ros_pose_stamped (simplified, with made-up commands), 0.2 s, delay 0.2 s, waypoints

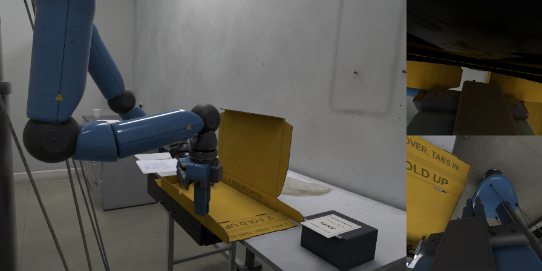R 342 -212 793, 2 1 -100, -80 -60 -3, 7. L 508 109 741, -1 -88 -47, 100 -1 0, 94. Base. Camera -4 -827 1087, 48 86 -15, 88 -48 4
right_pose: {position: {x: 0.3418, y: -0.2115, z: 0.7928}, orientation: {x: -0.896, y: 0.445, z: -0.007, w: 0.011}}
right_gripper: {position: 0.0072}
left_pose: {position: {x: 0.5080, y: 0.1090, z: 0.7406}, orientation: {x: 0.609, y: 0.603, z: -0.366, w: 0.363}}
left_gripper: {position: 0.0936}
base: {forward: 0.0000, left: 0.0000, turn_left: 0.000}

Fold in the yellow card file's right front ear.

right_pose: {position: {x: 0.3538, y: -0.2399, z: 0.7495}, orientation: {x: -0.918, y: 0.397, z: -0.002, w: 0.003}}
right_gripper: {position: 0.0002}
left_pose: {position: {x: 0.5051, y: 0.1074, z: 0.7296}, orientation: {x: 0.610, y: 0.611, z: -0.355, w: 0.358}}
left_gripper: {position: 0.0937}
base: {forward: 0.0000, left: -0.0001, turn_left: -0.001}
